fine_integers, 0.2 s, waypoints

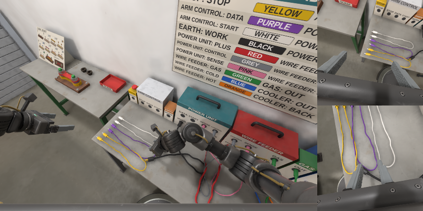R 416 27 123, 28 42 -86, 83 -56 0, 34. L 440 415 316, 51 -27 -82, -48 -88 0, 110. Base. Head 0 51. Camera 126 0 820, 62 0 -78, 0 -100 0
41589,2698,12276,-24847,-13293,-6689,3448,44036,41537,31621,27745,-7053,8773,11000,0,0,0,-10,8967

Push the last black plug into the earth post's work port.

40757,2838,11456,-23415,-15147,-6295,3448,44019,41559,31617,27746,-7053,8772,11000,4,0,5,-10,8956
